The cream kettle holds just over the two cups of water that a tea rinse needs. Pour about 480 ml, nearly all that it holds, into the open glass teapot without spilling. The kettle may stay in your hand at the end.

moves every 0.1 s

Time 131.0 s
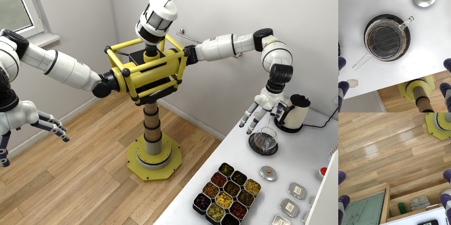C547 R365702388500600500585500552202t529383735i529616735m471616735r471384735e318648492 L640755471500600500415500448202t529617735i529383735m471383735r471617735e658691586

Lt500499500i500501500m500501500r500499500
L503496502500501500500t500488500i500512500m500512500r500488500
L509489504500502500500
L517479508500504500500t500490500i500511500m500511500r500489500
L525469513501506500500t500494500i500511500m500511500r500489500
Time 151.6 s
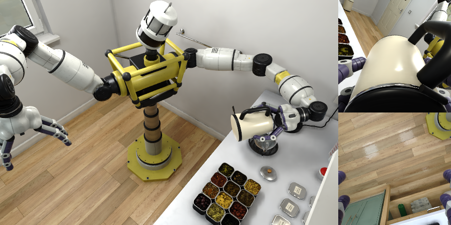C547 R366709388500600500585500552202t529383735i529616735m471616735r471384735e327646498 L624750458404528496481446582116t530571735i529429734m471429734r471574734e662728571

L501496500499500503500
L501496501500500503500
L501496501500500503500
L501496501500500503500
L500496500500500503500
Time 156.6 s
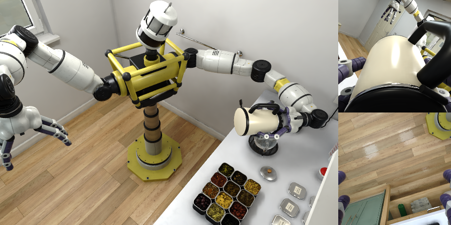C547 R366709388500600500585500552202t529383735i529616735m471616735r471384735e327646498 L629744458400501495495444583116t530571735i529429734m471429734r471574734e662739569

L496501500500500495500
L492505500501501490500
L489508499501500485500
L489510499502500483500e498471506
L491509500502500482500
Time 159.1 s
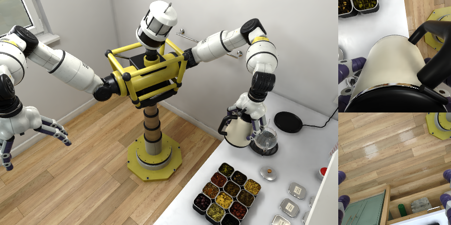C547 R365710388500600500585500552202t529383735i529616735m471616735r471384735e327646498 L610754457499600505437496578116t530571735i529430734m471430734r471574734e631669570

L494502500501500492500
L496500500501500495500
hold
hold
hold
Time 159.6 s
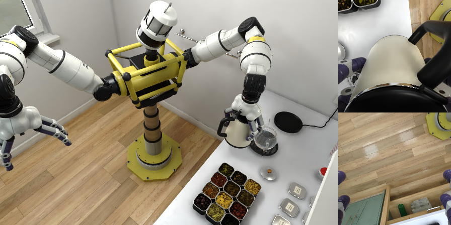C547 R366709388500600500585500552202t529383735i529616735m471616735r471384735e327646498 L609755457506600506437500578116t530571735i529430734m471430734r471574734e626666568

hold
hold
hold
L500497500500500500500
hold
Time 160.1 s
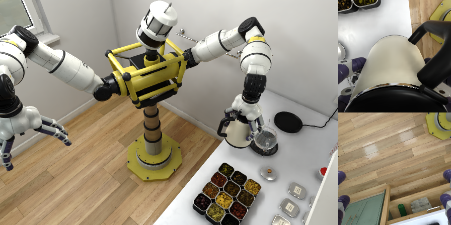C547 R366709388500600500585500552202t529383735i529616735m471616735r471384735e327646498 L609755457507600506437500578116t530571735i529430734m471430734r471574734e626666568

L499497500
hold
hold
hold
hold
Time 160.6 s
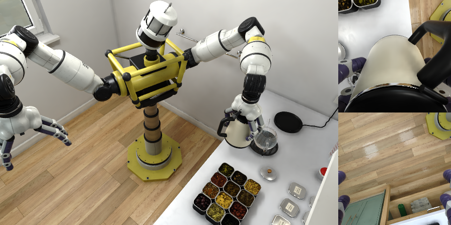C547 R366709388500600500585500552202t529383735i529616735m471616735r471384735e327646498 L609755457507600506437500578116t530571735i529430734m471430734r471574734e626666568

hold
hold
hold
hold
hold
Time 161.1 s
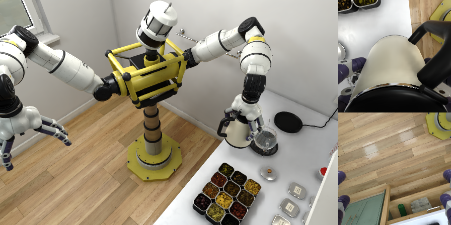C547 R366709388500600500585500552202t529383735i529616735m471616735r471384735e327646498 L609755457507600506437500578116t530571735i529430734m471430734r471574734e626666568

hold
hold
hold
hold
hold
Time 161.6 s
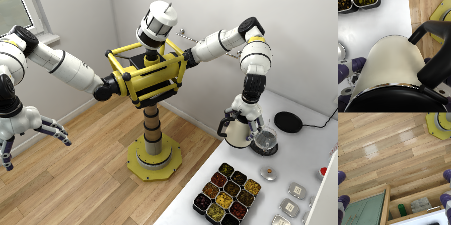C547 R366709388500600500585500552202t529383735i529616735m471616735r471384735e327646498 L609755457507600506437500578116t530571735i529430734m471430734r471574734e626666568

hold
hold
hold
hold
hold
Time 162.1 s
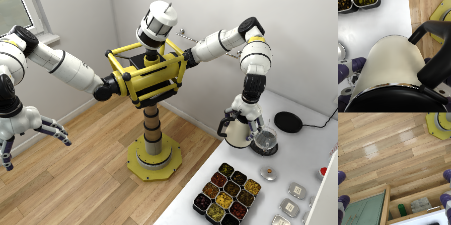C547 R366709388500600500585500552202t529383735i529616735m471616735r471384735e327646498 L609755457507600506437500578116t530571735i529430734m471430734r471574734e626666568

hold
hold
hold
hold
hold
